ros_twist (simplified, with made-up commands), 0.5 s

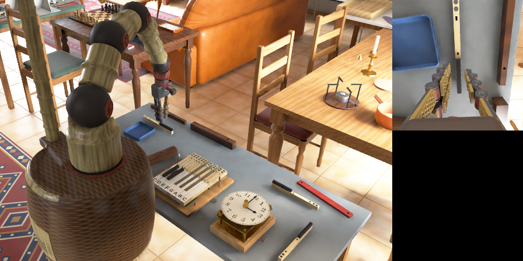R 583 431 75, 0 0 -100, 99 14 0, 27. Base. Camera -385 -969 1095, 54 64 -54, 77 -64 2

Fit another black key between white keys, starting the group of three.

twist: {linear: {x: 0.001, y: 0.000, z: -0.068}, angular: {x: 0.00, y: 0.00, z: 0.00}}
gripper: {position: 0.027}
cmd_vel: {linear: {x: 0.000, y: 0.000}, angular: {z: 0.000}}
